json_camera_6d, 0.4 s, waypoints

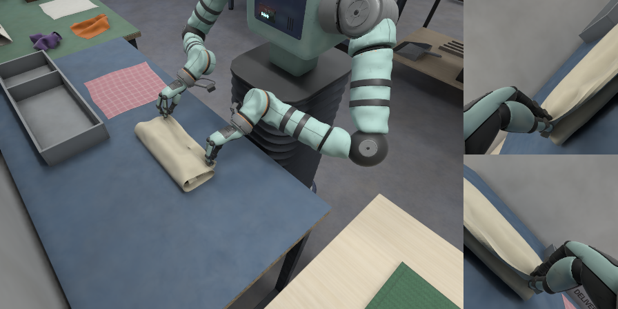R -212 -129 940, -32 80 51, -71 16 -69, 0, tips 12 32 106, 17 41 105, 2 39 105. L -58 14 814, -32 80 51, 70 -16 70, 0, tips 14 -34 106, 20 -44 106, 4 -40 106. Base. Camera 679, 0 -66 -75
{"right": {"position": [-0.212, -0.129, 0.940], "rotation": [0.633, 0.582, -0.510, -0.706, 0.164, -0.690], "gripper": 0.000, "thumb": [0.012, 0.032, 0.106], "index": [0.017, 0.041, 0.105], "middle": [0.002, 0.039, 0.105]}, "left": {"position": [-0.058, 0.014, 0.814], "rotation": [-0.637, -0.583, 0.504, 0.700, -0.163, 0.695], "gripper": 0.000, "thumb": [0.014, -0.034, 0.106], "index": [0.020, -0.044, 0.106], "middle": [0.004, -0.040, 0.106]}, "base": [0.000, 0.000, 0.000]}

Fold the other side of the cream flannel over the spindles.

{"right": {"position": [-0.212, -0.126, 0.944], "rotation": [0.640, 0.577, -0.507, -0.698, 0.161, -0.697], "gripper": 0.021, "thumb": [0.013, 0.021, 0.104], "index": [0.018, 0.057, 0.106], "middle": [0.003, 0.057, 0.105]}, "left": {"position": [-0.058, 0.018, 0.819], "rotation": [-0.637, -0.582, 0.505, 0.699, -0.159, 0.698], "gripper": 0.020, "thumb": [0.012, -0.021, 0.105], "index": [0.018, -0.057, 0.106], "middle": [0.003, -0.056, 0.105]}, "base": [0.000, 0.000, 0.000]}
